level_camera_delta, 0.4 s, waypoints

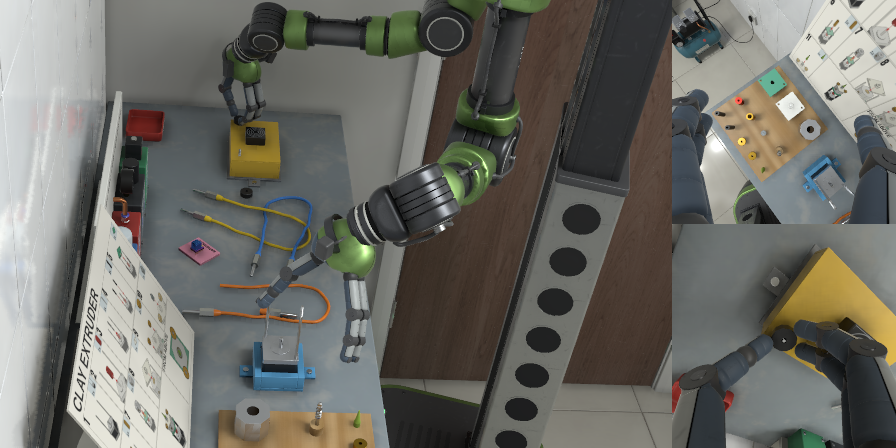R -58 1209 1945, 4 100 -3, 73 -5 -69, 19, tips 0 -19 144, 12 17 146, -12 17 146. L 79 996 1087, -34 83 -44, -79 0 61, 126, tips 0 75 145, 12 -74 147, -12 -74 147. Base. Camera 1281, 7 60 80, 99 -12 0

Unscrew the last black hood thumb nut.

R500497502502623501508t500498500i500505500m500505500 L499501500 B501500500
